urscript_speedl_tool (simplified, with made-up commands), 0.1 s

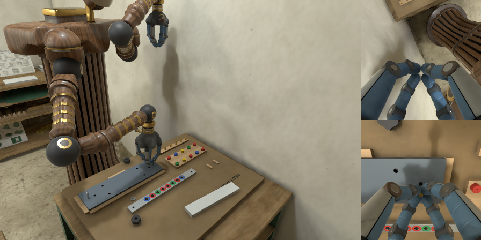R -135 774 1003, 0 100 0, 100 0 -2, 4, tips 0 -12 178, 12 0 178, 0 12 179, -12 0 178. L -127 245 1444, 0 100 0, -40 0 -92, 10, tips 0 15 179, 14 0 178, 0 -15 179, -14 1 178. Base. Camera 867, 2 46 89, 100 -4 0

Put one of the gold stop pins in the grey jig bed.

right: speedl(in_tool([-0.001, -0.003, 0.044, 0.00, 0.00, 0.00]), a=5)
right: rq_move(255)
right: set_thumb([0.000, 0.000, 0.000])
right: set_index([0.000, 0.000, 0.000])
right: set_middle([0.000, 0.000, 0.000])
right: set_ring([0.000, 0.000, 0.000])
left: speedl(in_tool([0.000, 0.000, 0.000, 0.00, 0.00, 0.00]), a=5)
left: rq_move(242)
left: set_thumb([0.000, 0.000, 0.000])
left: set_index([0.000, 0.000, 0.000])
left: set_middle([0.000, 0.000, 0.000])
left: set_ring([0.000, 0.000, 0.000])
set_base([0.000, 0.000, 0.00])
